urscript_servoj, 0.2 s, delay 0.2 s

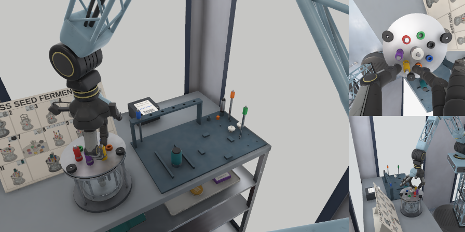R joints -29 34 17 109 -18 38 67, 542 419 220, 5 0 -100, 98 -17 5, 27, tips 0 -26 176, 30 120 161, 0 24 178, -30 124 158. Torso joints 647. Camera 2 285 690, 81 -12 -58, -16 -99 -1
servoj([-0.4975, 0.5947, 0.2942, 1.8982, -0.3212, 0.6549, 1.1639])
rq_move(210)
set_thumb([0.000, -0.026, 0.176])
set_index([0.030, 0.120, 0.161])
set_middle([0.000, 0.024, 0.178])
set_ring([-0.030, 0.124, 0.158])
set_torso([0.647])

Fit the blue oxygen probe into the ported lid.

servoj([-0.4165, 0.5367, 0.3526, 1.8544, -0.3039, 0.7568, 1.0523])
rq_move(204)
set_thumb([0.000, -0.028, 0.176])
set_index([0.030, 0.126, 0.156])
set_middle([0.000, 0.026, 0.178])
set_ring([-0.030, 0.124, 0.157])
